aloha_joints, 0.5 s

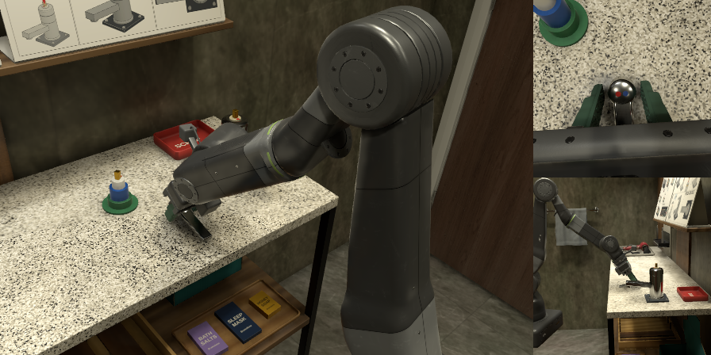R joints -23 23 104 -13 20 19, 561 126 842, 53 14 -84, 26 -97 0, 43. Torso joints 281. Base. Camera -210 382 1471, 72 -40 -56, -44 -90 8
[-0.403, 0.408, 1.816, -0.224, 0.352, 0.331, 0.39, 0.281, 0.000, 0.000, 0.000]

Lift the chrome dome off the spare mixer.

[-0.401, 0.410, 1.814, -0.221, 0.351, 0.326, 0.46, 0.281, 0.000, 0.000, 0.000]
